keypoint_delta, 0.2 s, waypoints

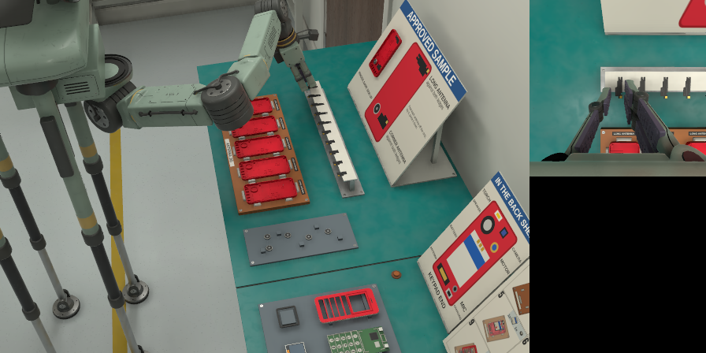R 55 1133 1544, 35 93 6, 17 0 -99, 22. Base. Camera 1203, -4 70 72, 100 5 0

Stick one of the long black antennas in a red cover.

R500506499502500501503500501 B500500500
